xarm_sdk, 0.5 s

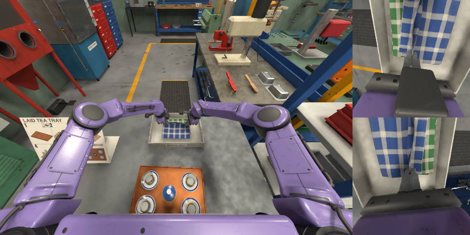R 630 -81 877, 19 24 -95, 96 14 22, 3. L 638 73 878, 20 -21 -96, -97 11 -22, 3. Base. Head 0 50. Camera 128 0 1542, 64 0 -77, 0 -100 0
right.set_servo_cartesian([630.0, -81.1, 877.3, 166.7, -11.8, 101.3])
right.set_gripper_position(27)
left.set_servo_cartesian([638.0, 72.5, 878.4, -166.9, -10.3, -99.1])
left.set_gripper_position(25)
base.move(0.0, 0.0, 0.0)
head.move(0.1, 50.0)

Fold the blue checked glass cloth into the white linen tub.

right.set_servo_cartesian([640.2, -80.8, 866.2, 166.7, -11.8, 101.3])
right.set_gripper_position(0)
left.set_servo_cartesian([649.1, 73.3, 867.0, -166.8, -10.3, -99.0])
left.set_gripper_position(0)
